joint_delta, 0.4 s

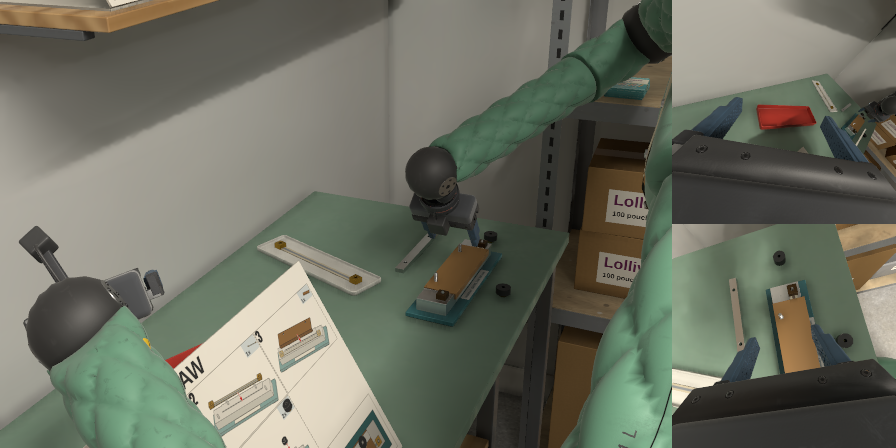R joints 37 62 -75 116 34 -102 -31, 538 -454 919, -1 -59 -81, -100 2 0, 73. L joints 6 46 -13 116 -100 43 -20, 719 269 1129, 58 -72 -38, -70 -68 22, 110. Torso joints 940. Base. Camera 116 865 1584, 41 -81 -42, -90 -44 -3

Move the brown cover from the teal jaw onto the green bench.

R499496486512498493521500 B500500500
